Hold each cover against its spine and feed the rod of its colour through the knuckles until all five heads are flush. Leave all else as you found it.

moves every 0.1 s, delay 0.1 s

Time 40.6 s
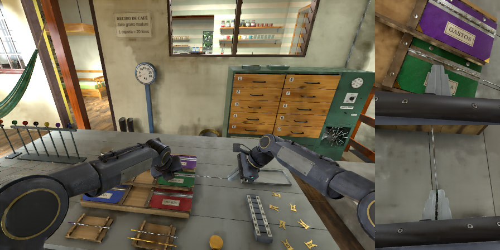C524 R544620389453584526511476596002e588561298 L485619392513584553596476515000e442550294

hold
R499499499500500498500
hold
R499499500500500498500
hold
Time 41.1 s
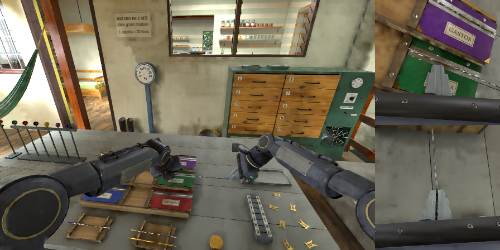C524 R544620389454585526511476596002e587561298 L485619392513584553596476515000e442550294

hold
hold
R499499500
R499500501
R497500501
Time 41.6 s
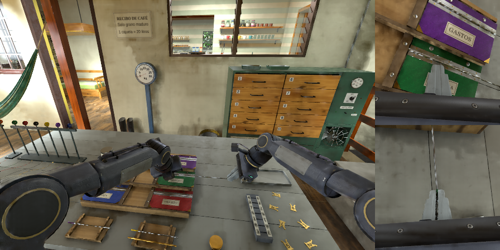C524 R544620390455585526510476597002e587561298 L485619392513584553596476515000e442550294

R495499501e502503503
R494499500e501503502
R494499500
hold
